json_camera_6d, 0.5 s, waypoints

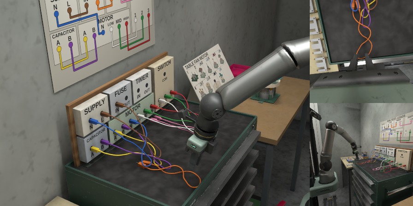R 124 191 1203, -18 81 55, 57 -37 73, 22. Camera 1732, -3 -90 -43
{"arm": {"position": [0.124, 0.191, 1.203], "rotation": [-0.801, -0.449, 0.396, 0.571, -0.372, 0.732], "gripper": 0.022}}

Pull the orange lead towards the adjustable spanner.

{"arm": {"position": [0.105, 0.238, 1.220], "rotation": [-0.393, -0.605, 0.693, 0.916, -0.197, 0.348], "gripper": 0.022}}
